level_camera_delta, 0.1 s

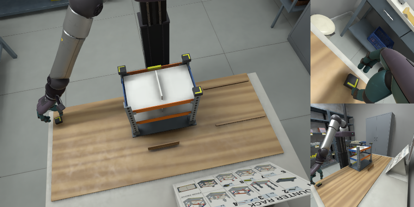R -519 930 443, 0 100 0, -92 0 -40, 43, tips 15 18 125, 24 75 125, 6 75 125, -10 40 66, -22 39 59. Base. Camera 992, -5 88 47, 100 5 0

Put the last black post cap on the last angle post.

R500510501500501500501t500499500m500500500r500500500l500500499 B500500500
